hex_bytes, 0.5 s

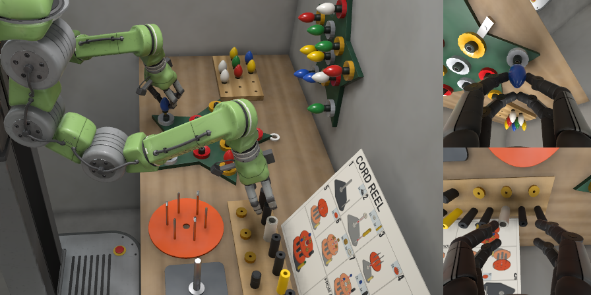R 150 907 832, 34 94 4, -12 0 99, 61, tips 18 -38 147, 18 38 147, -18 38 147, -18 -38 146. L -103 946 1246, 21 94 27, -79 0 61, 22, tips 18 19 146, 18 -19 146, -18 -7 142, -18 7 143. Base. Camera 1879, 4 67 74, 100 -6 0

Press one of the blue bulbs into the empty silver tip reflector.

80080080080080080084B8008008008008008008008008008008008008228078B4800800800F13800800800800800800800800800800800800800800800
